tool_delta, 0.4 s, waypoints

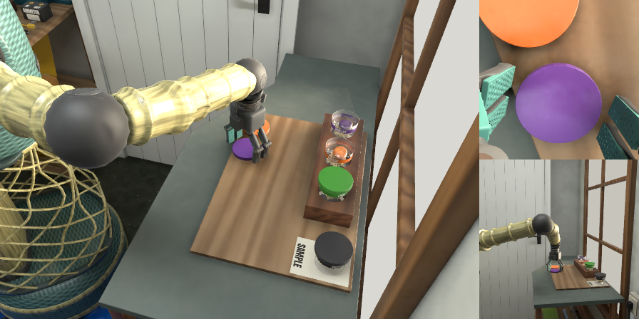R 25 804 838, 1 100 0, 67 0 -74, 93. Camera 1631, 0 71 70, 100 -1 0

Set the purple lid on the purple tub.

R499500500500500500479
